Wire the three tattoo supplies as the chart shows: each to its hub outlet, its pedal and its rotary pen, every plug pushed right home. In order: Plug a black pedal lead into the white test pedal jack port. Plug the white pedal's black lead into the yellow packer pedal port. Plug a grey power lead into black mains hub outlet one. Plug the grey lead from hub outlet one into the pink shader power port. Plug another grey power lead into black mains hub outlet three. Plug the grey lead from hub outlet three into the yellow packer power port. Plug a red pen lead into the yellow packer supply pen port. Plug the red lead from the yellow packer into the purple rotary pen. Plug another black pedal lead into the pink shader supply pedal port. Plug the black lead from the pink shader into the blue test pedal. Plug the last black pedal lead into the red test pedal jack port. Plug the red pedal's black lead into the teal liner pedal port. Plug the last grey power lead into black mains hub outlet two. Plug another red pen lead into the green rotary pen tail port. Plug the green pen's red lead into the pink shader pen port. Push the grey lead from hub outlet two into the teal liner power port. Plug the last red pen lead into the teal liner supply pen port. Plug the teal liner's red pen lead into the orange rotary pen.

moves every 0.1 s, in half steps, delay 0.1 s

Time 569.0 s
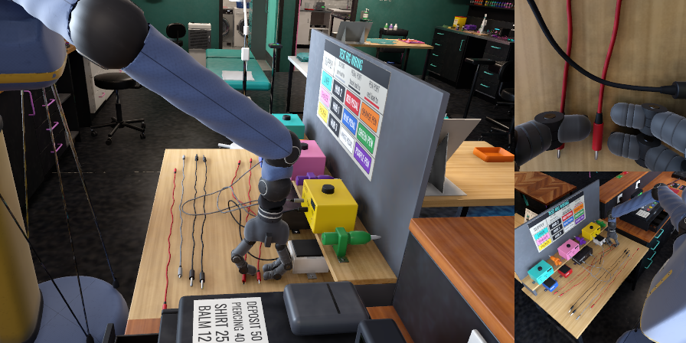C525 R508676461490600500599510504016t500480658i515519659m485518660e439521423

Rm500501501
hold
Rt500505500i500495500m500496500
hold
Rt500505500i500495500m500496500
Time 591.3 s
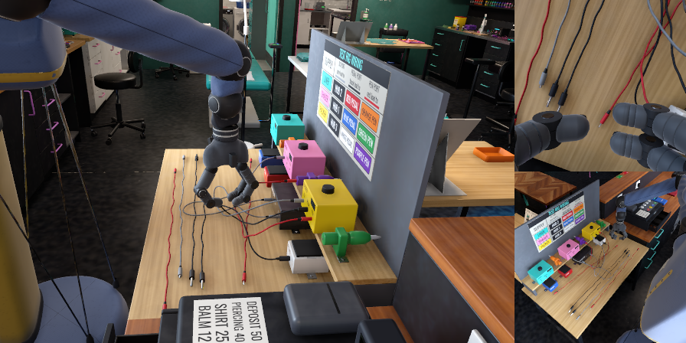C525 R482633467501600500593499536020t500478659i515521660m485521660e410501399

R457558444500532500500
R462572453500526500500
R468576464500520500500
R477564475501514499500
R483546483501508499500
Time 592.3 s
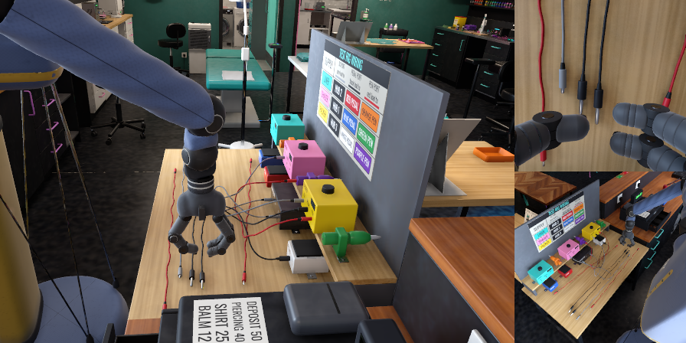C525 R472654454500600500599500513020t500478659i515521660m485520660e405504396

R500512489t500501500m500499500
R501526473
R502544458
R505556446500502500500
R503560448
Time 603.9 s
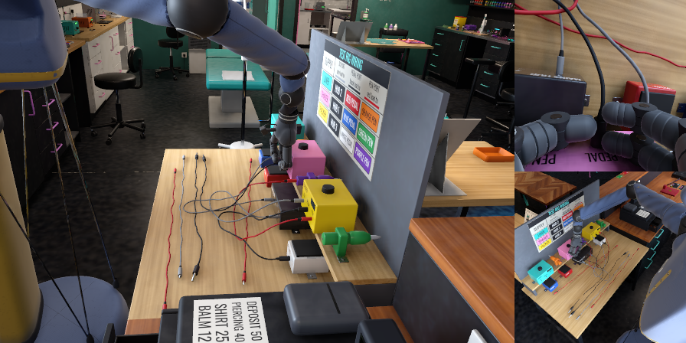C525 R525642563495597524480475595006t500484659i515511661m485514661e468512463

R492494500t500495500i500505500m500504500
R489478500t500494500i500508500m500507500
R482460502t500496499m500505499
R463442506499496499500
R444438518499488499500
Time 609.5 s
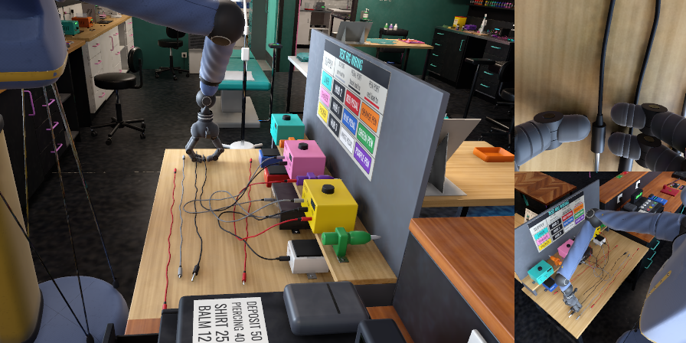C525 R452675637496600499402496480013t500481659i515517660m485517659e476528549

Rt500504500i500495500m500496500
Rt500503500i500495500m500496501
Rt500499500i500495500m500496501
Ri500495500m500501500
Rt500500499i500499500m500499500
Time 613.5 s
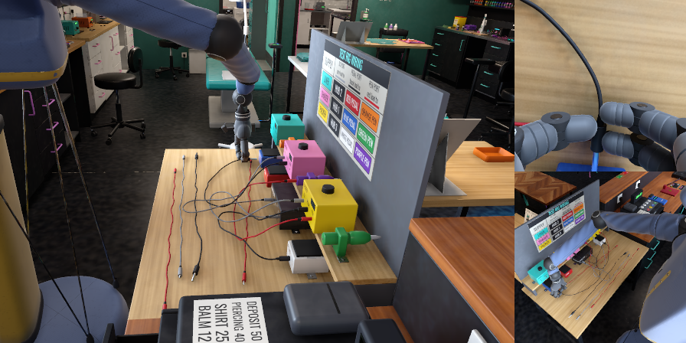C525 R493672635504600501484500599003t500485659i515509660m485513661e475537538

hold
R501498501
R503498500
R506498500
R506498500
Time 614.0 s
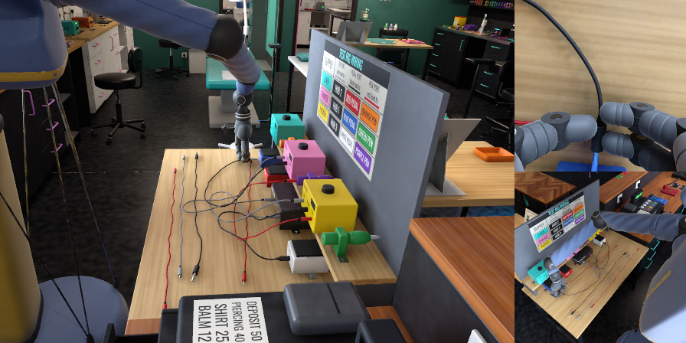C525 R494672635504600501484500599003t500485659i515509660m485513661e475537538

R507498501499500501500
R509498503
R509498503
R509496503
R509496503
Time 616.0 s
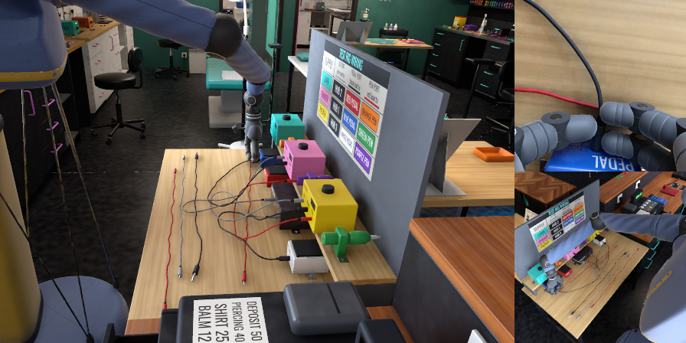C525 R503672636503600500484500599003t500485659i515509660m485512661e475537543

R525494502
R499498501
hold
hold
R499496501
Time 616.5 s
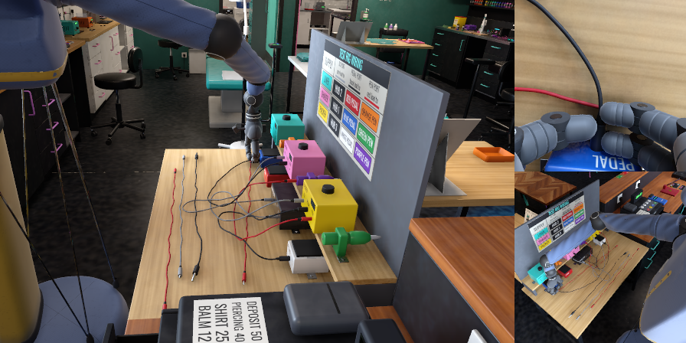C525 R503672636503600500484500599003t500485659i515509660m485512661e475537542

hold
hold
R497494500
Rt500508494i500496496m500494495
R494496500t500498499i500506499m500503498
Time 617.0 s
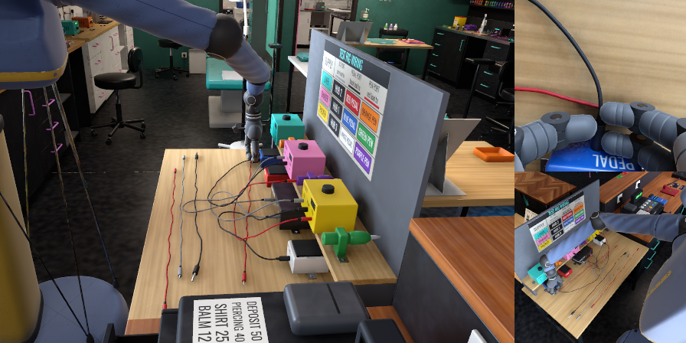C525 R503672636503600500484500599003t500485659i515509660m485512661e475537542

Rt500493501i500511500m500508499
R493496502t500492501i500512501m500508500
R494492500t500494500i500507501
R490476499t500498499
R483454497
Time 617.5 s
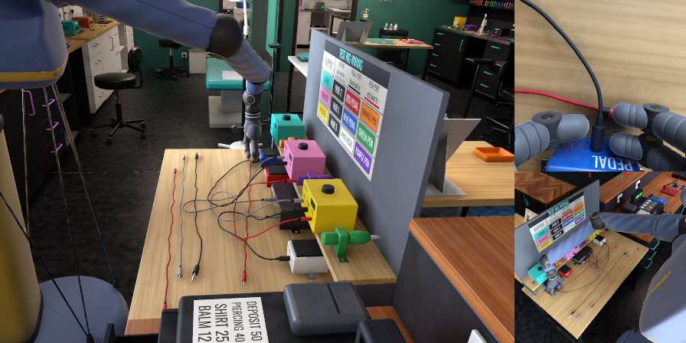C525 R502669636504600501484500599021t500477659i515521660m485521660e475536541

R479426499
R480404500e515450481
R482390499e517440483
R482386496m500499500e517432483
R481390485499504501500e518412481
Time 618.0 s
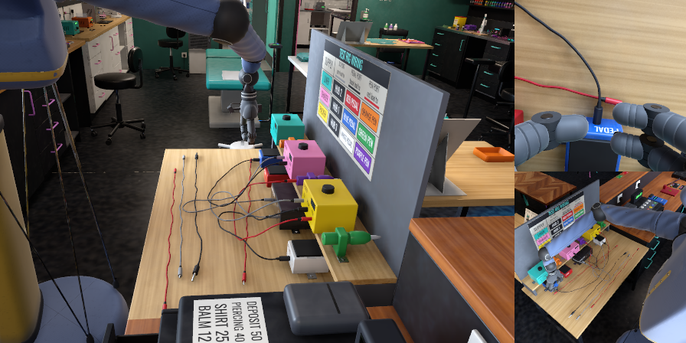C525 R497646635504600501484500599021t500478658i515521660m485521660e480522534

R481398468499510501500e518398476
R478428437499520501500e512418445
R476460407500528503500e506456416
R477484391499532504500
R478496387499534504500
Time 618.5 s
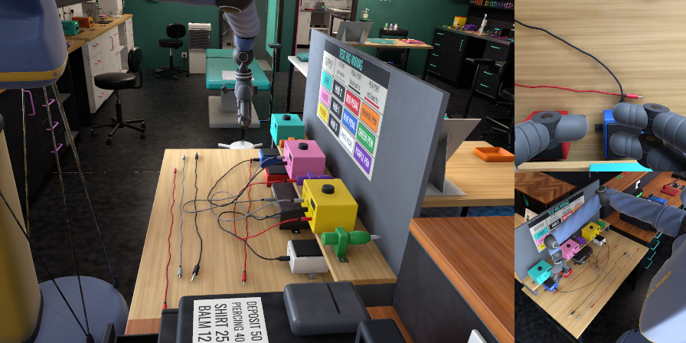C525 R492630617504600500503499600020t500478658i515521660m485520660e482505516

R480498389500534503500
R480500389500532503500
R478500390499532501500e480502394
R478498390499534501500e476500396
R478496390499534501500e472500397
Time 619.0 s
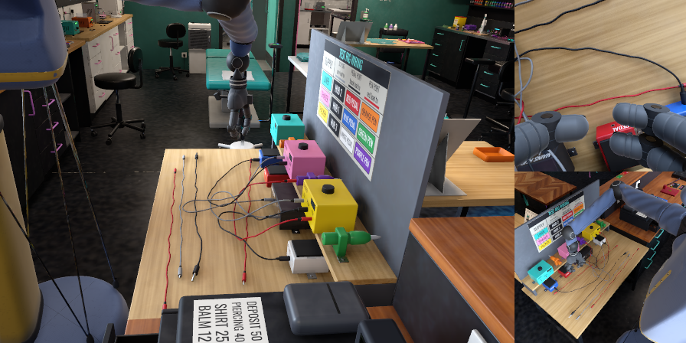C525 R488630587503600500534499594020t500478658i515521660m485520660e478506486

R478498387500534503500e464504393
R480498389500532503500e460500395
R480500389499532501500e456500396
R480498391499534501500e452500400
R479498393500534500500e445500396
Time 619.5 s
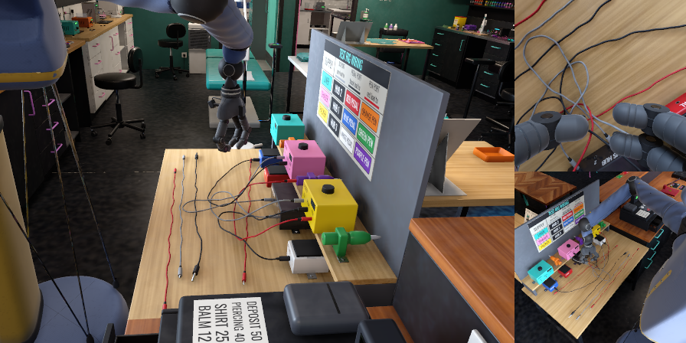C525 R483630556502600499561499579020t500478658i515521660m485520660e467505457

R477498391500532500500e439498396
R478498390500532503500e435498401
R481496390500534503500e431496405
R480498391500534500500e426496409
R478498390500532500500e419494408
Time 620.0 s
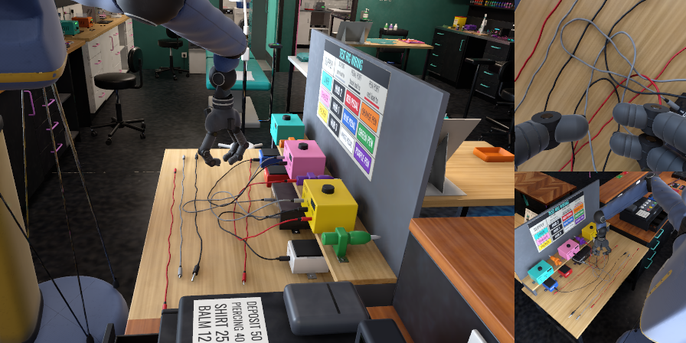C525 R478630526501600499583499556020t500478658i515521660m485520660e449504431

R478498390500532500500e417494414
R478498390500532500500e415492421
R480498391500534500500e408496419
R480498391501534501500e404498424
R480500391501532501500
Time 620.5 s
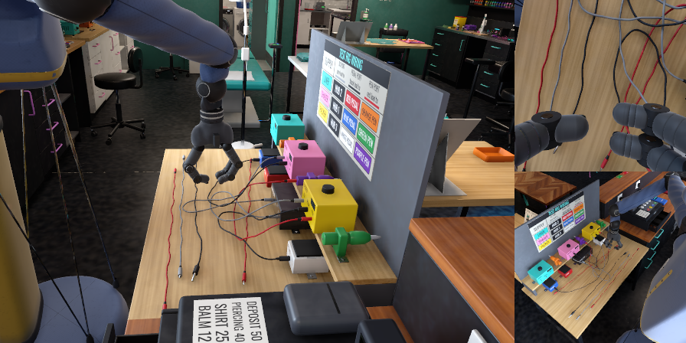C525 R473630493501600500597499526020t500478658i515521660m485520660e425502409

R480508391500532500500
R479520396500532500500
R482538410500530500500
R485558421500526500500
R488572438500522500500
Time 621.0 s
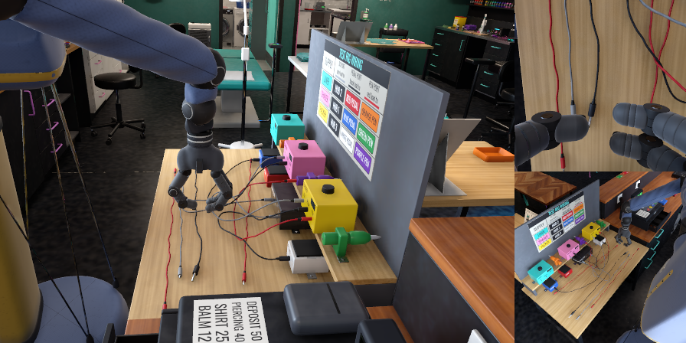C525 R469639469500600500600500501020t500478658i515521660m485520660e406502397

R489578451499518499500
R490566465499514499500
R493548476500510497500
R494524489
hold
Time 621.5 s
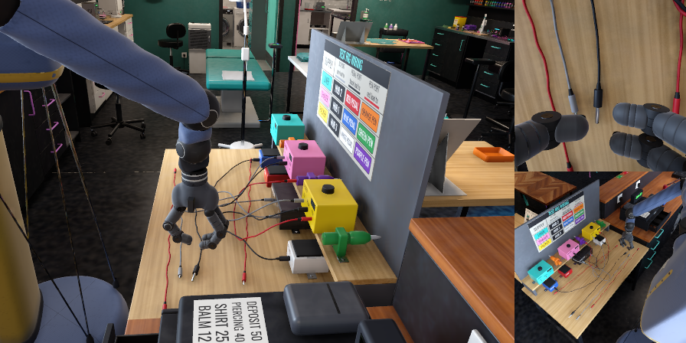C525 R467655460501600500599499489020t500478658i515521660m485520660e406504397

R497496503500500500500
R497496503
hold
hold
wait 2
R497494503
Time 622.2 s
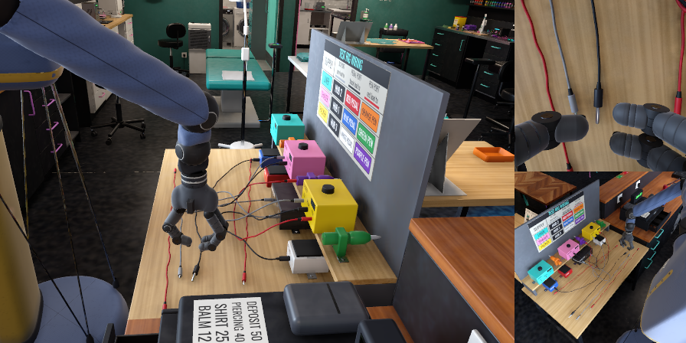C525 R467654460500600500599500489020t500478658i515521660m485520660e406504397

hold
hold
hold
R499514504t500501500i500499500m500499500
R497532509500498503500t500503499i500498499m500497499
R497552514502496507500t500501500i500499500m500499500e549516528
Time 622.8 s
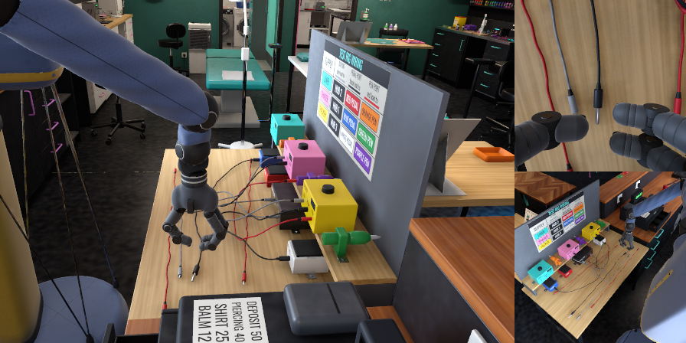C525 R467658461499600500599501490018t500479658i515520660m485519660e408505398

R500564517500496508500e554526533
R502562516500498506500m500501500e546530530
R493554507e534524525
R497536503501500501500m500501500e521514515
R496524501
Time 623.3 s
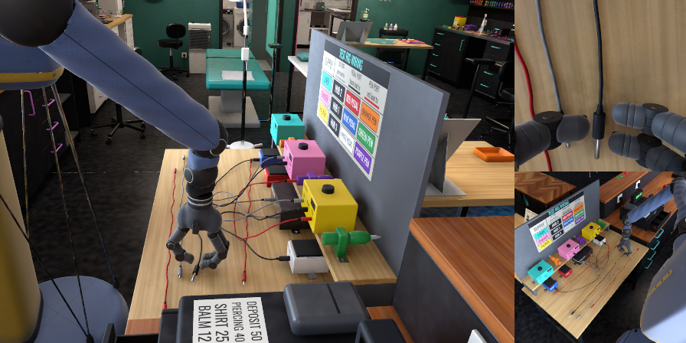C525 R467673464494600500599506492018t500479658i515520660m485519660e419511405

hold
R497500503
hold
hold
Rt500504500i500496500m500496500
Rt500505500i500495500m500495500
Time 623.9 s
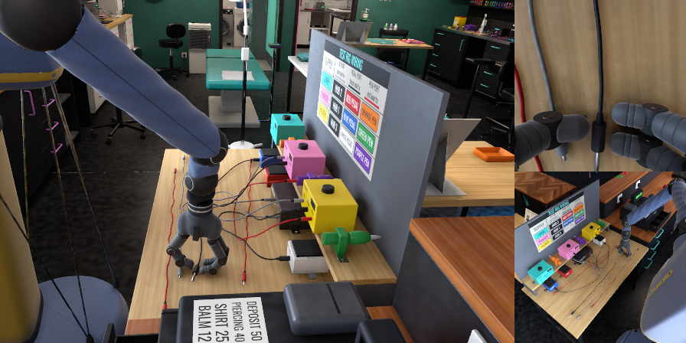C525 R467675464494600501599506492017t500480658i515519660m485519660e420512406

Ri500495500
Rt500504500i500495500m500495500
Ri500495500m500495500
Rt500498500i500495500m500501500
Ri500495500m500501500
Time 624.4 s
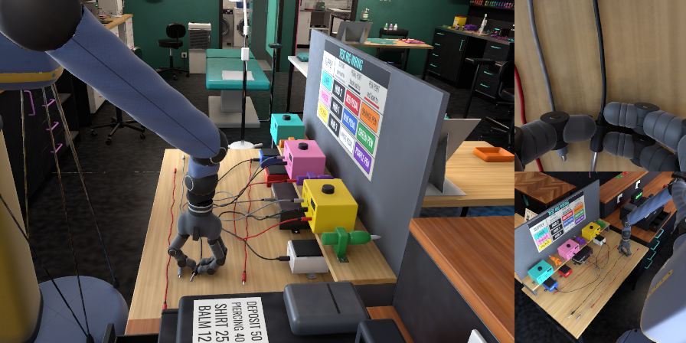C525 R467675464494600501599506492006t500484659i515511660m485514661e420512406

Rt500500499i500500499m500499500
Rt500504499i500499499m500496499
R499486501
R499472504499498499500t500504499
R499452513499490499500i500498499m500497498
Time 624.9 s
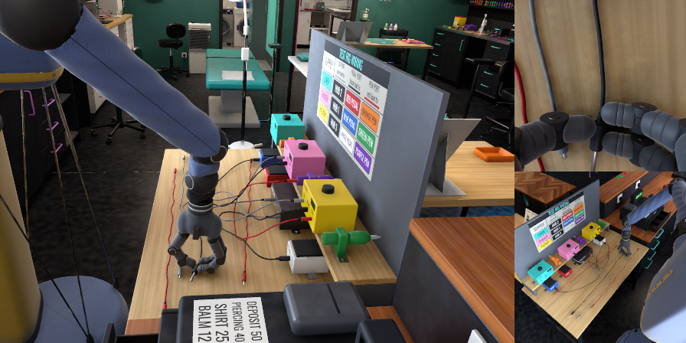C525 R467673464494600501600506492005t500484659i515510660m485513660e419511405

R500436525499480499500t500504498i500497499m500496498
R503418540499472499500t500505497
R505408552499464499500i500496498m500495498
R505412561499462501500t500506497
R507422568499462501500m500494498
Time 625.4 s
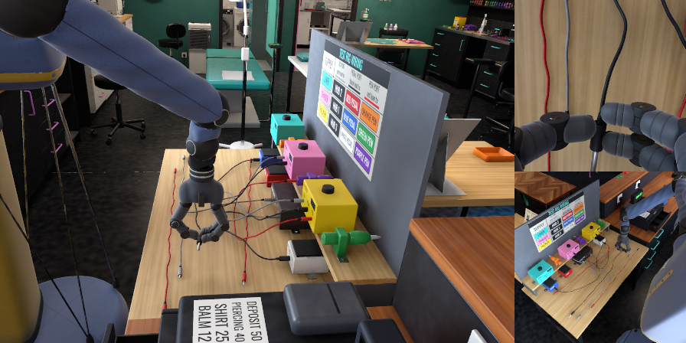C525 R469652475496600499598504519004t500485659i515510660m485513660e418506404

R510436576499460499500t500507496i500495497m500494497e540488525
R511448586499460499500m500493497
R511462595497462500500
R512476603497462500500t500508496i500494497
R513482607500462500500t500509495m500492496
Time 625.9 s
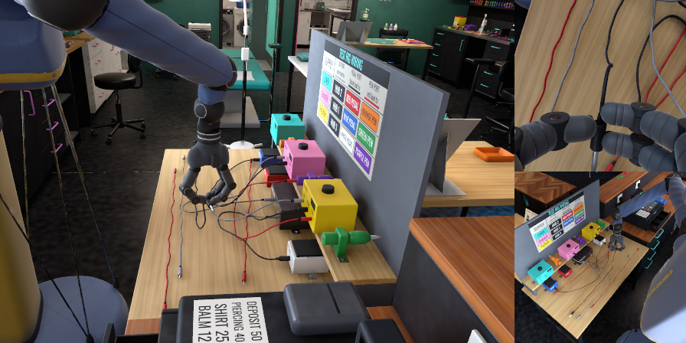C525 R472640501498600496583504556004t500485659i515510660m485513661e432506415

R512484609500462500500
R512484609501462499500t500510494i500493496m500491495e572504572
R513484607500462497500
R513482607500462497500
R512484609501460499500t500511494i500492496m500490495
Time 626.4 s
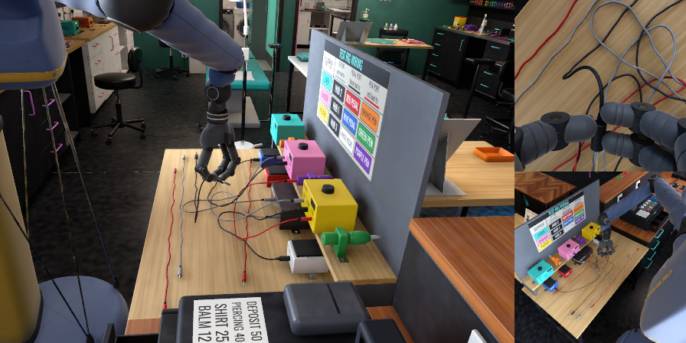C525 R477636530500600497558503581004t500485659i515510660m485513661e452507435

R513484607501460499500e559500583
R514484606500462497500t500512493i500491495m500489494e558498587
R513484607500462497500e554496585
R512484606501462499500t500513492i500490494m500488494
R513482607501462499500
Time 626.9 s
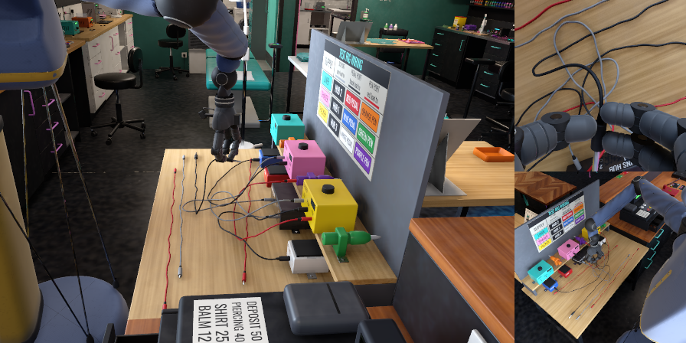C525 R480633556502600498529502596003t500485659i515509660m485513661e467507459

R513484607501462499500
R513488607501462499500t500514491i500489493m500487493e537498589
R516494604503462497500e533498593
R517516597503466497500
R520542583501472499500
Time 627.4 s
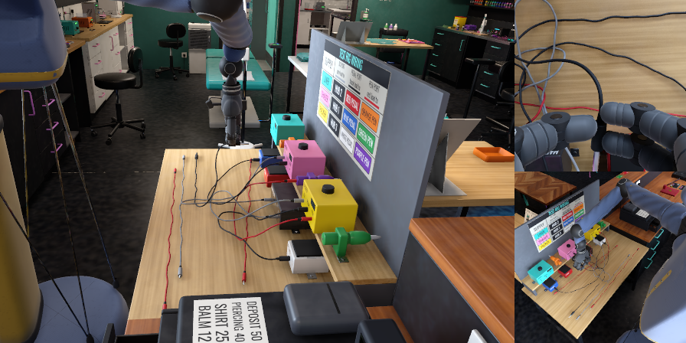C525 R485633584504600500494500600003t500485659i515509660m485513661e477507484

R519570555501480499500
R519586529501490499500e502552538
R517596508e498554525
R517596503
R517594500
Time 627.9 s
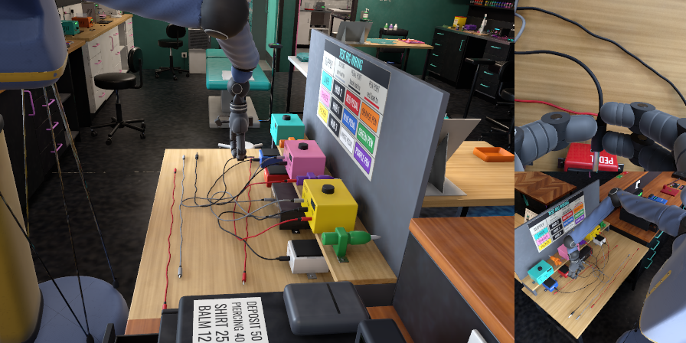C525 R491656593503600500484500599003t500485659i515509660m485513661e478520497

R517588500
R521566501
R527540501
R520516500e499506504
R504504499501500499500
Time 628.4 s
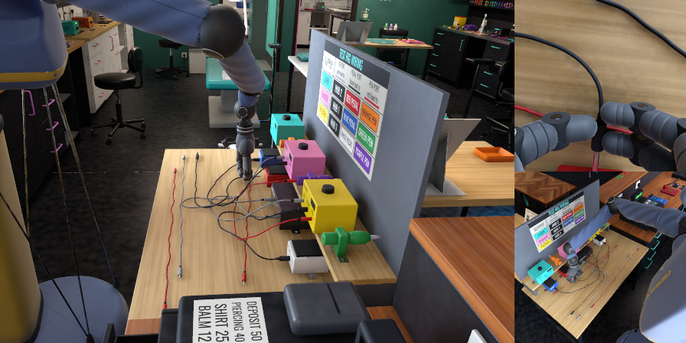C525 R497672593503600501485500599003t500485659i515509660m485513661e477529501

hold
hold
hold
hold
R501498501
R504498501
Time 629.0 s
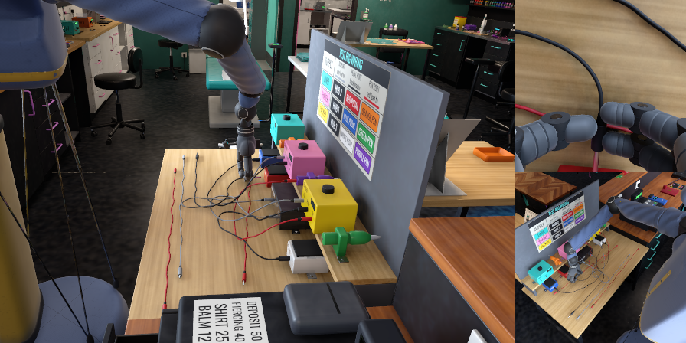C525 R497672593504600501484500599003t500485659i515509660m485513661e477528501

R507498501499502501500
R509500503
R509498503499502501500
R509498503
R510496501
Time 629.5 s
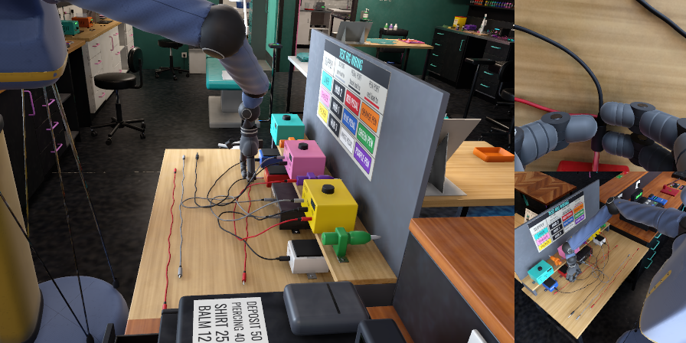C525 R500672593503600500486500599003t500485659i515509660m485513661e477529502

R510496501
R510496501
R509498503500500500500
R509498503
R509496503
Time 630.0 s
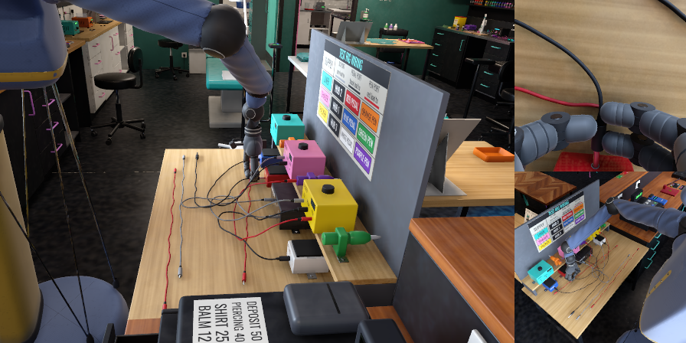C525 R503672593502600500486500599003t500485659i515509660m485513661e477529503

R509496503
R511496503
R514496503
R513496504
R513496504
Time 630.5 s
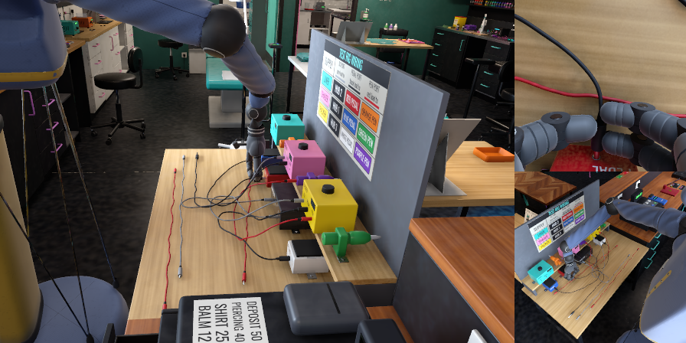C525 R505672594502600500486500599003t500485659i515509660m485513661e477529504

R516496504
R518496504
R518496504
R517496503
R514496503
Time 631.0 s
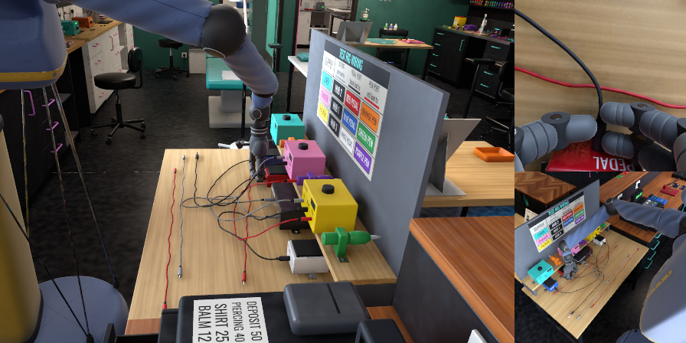C525 R508672594502600500486500599003t500485659i515509660m485513661e478529506

R516496504
R518496504
R523496505
R526496505
R527496504
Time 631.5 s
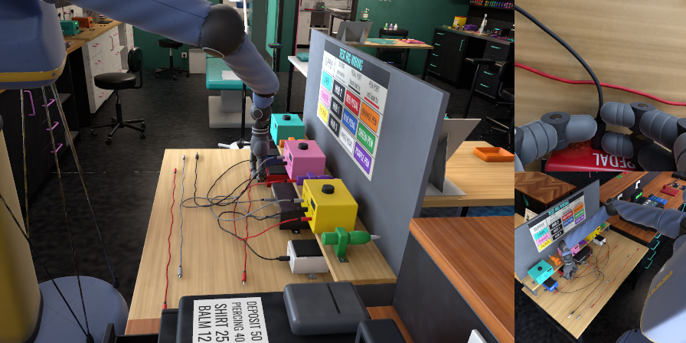C525 R509672594502600500485500599003t500485659i515510660m485512661e478529507

R499498501
hold
hold
R499496501
hold
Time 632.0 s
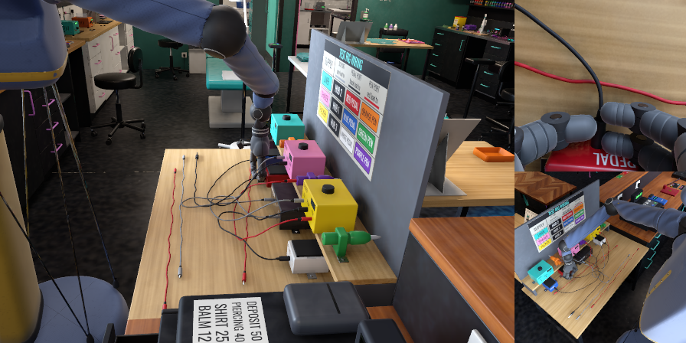C525 R509672594502600500486500599003t500485659i515510660m485512661e478529505

hold
R499496501t500509495i500493496m500492496
Rt500502499i500499499m500498499
R496496501t500499500i500501500m500501500
Rt500497500i500503500m500503500
R494496500t500496500i500504500m500504500
R493492502t500494500i500508500m500506500
R489476500i500508500m500507499
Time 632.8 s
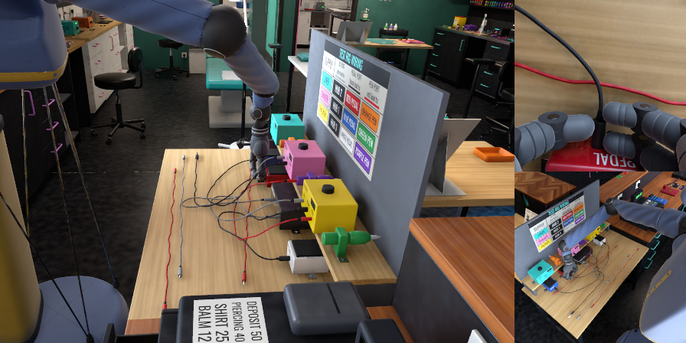C525 R508672594502600500486500599012t500480659i515514660m485517661e478529505

R483456500m500504499
R482428499t500499499
R482406499e507450476
R483392500i500501500e508440480
R483390500e507440482
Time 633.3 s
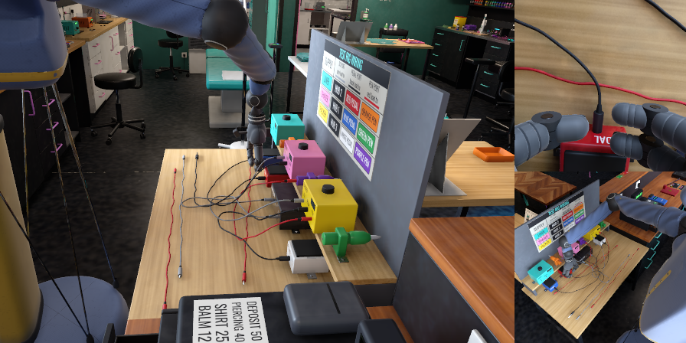C525 R504652594503600501486500599020t500478658i515520660m485520660e479518498

R476392507499494501500e505446486
R468400516499486501500e506448494
R459426528497474503500e507456513
R453454538497466503500
R450478543497462503500
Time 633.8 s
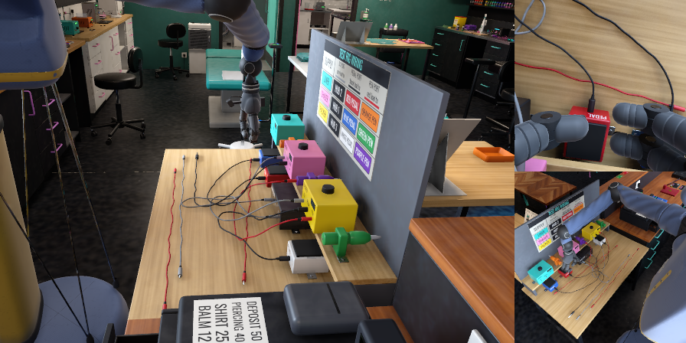C525 R497632598503600501472500596020t500477658i515520660m485520660e480505498

R451490545499460501500
R451496542499462501500
R451498542499462501500
R451498542500462500500
R453498543500462500500
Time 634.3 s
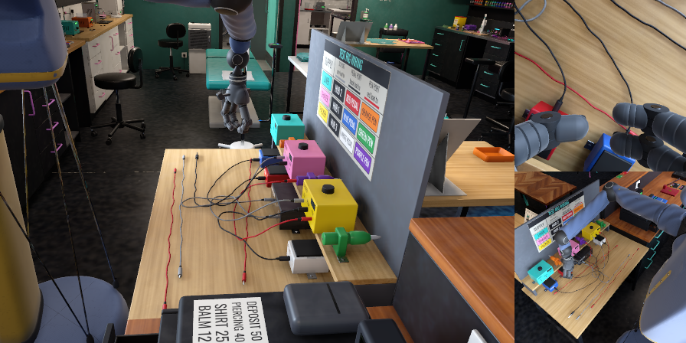C525 R484630609501600500440501580020t500477658i515520660m485520660e482505509

R453496543499462501500e504496545
R453498543499462501500e504490548
R453498543500462500500
R451498542500462500500
R453496543500462500500
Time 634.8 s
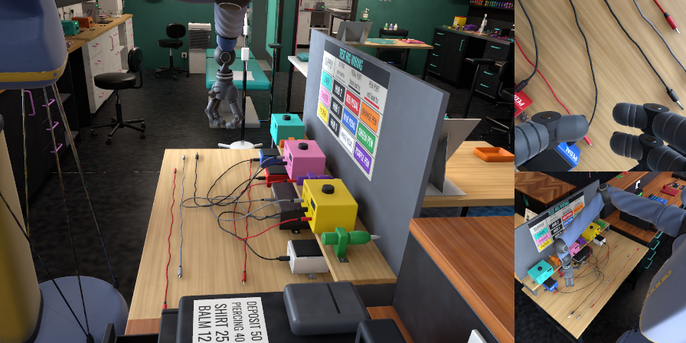C525 R472630620501600501416500554020t500477658i515520660m485520660e483503522

R453498543499462501500
R453502543499462501500
R450506543500462500500
R450514543500462500500
R450522543500464500500e494510555
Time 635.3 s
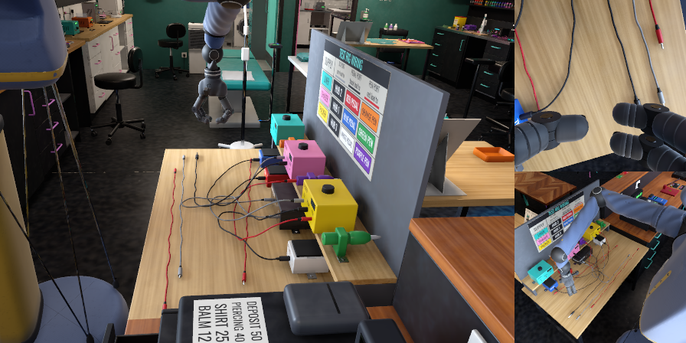C525 R458632632500600500402500517020t500477658i515520660m485520660e482503536

R448540545500464500500
R448556545500468500500
R453572538500474500500
R462576530500482500500
R473564522501488499500
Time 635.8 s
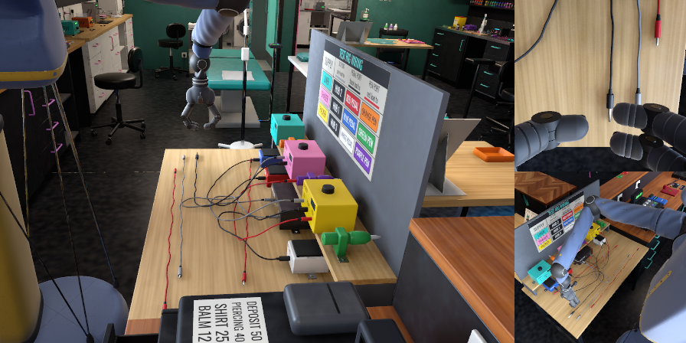C525 R447646642500600500400500492020t500477658i515520660m485520660e478514552

R479548513501492499500e490530524
R487524507e496514510
hold
hold
R497498500
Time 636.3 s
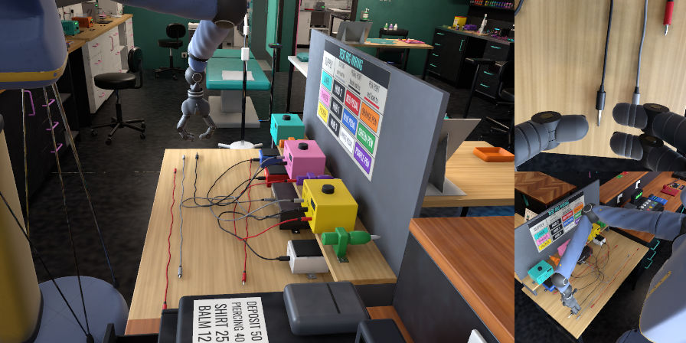C525 R444655645500600500401500487020t500477658i515520660m485520660e477517555

hold
hold
hold
R497500500
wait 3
R499512499t500502500i500499500m500499500
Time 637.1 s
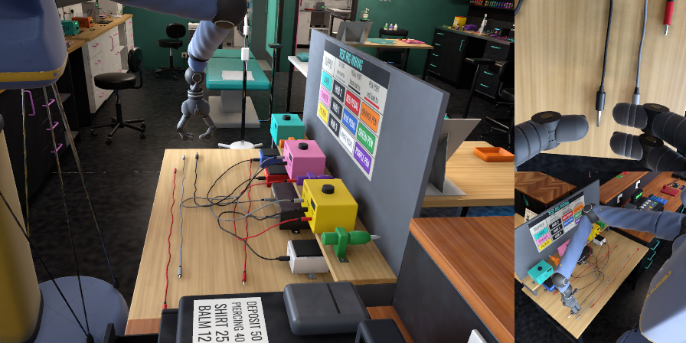C525 R444655644500600500401500487020t500477658i515520660m485520660e477518555

R499532496500502500500t500503499i500497499m500498499
R497554492t500501500i500499500m500499500
R497566489500504500500
R497562492
R499552496
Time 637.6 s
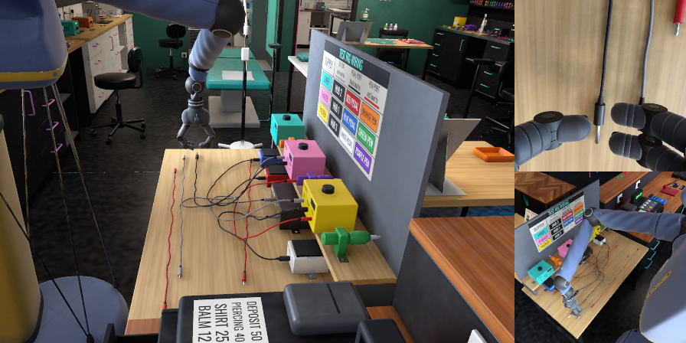C525 R444669642500600500401500490017t500479658i515519660m485519660e475528554

R499536499e493522504
R497526500
R499512501
hold
hold
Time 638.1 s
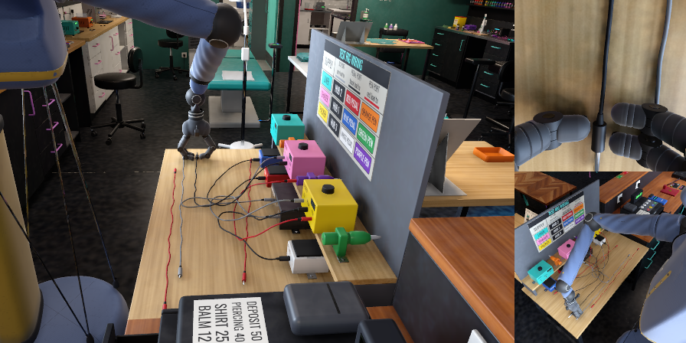C525 R444675642500600500401500489018t500479658i515519660m485519660e474531555

hold
Rt500503500i500496500m500496500
Rt500504500i500495500m500495500
Ri500495500m500495500
Rt500504500i500495500m500495500
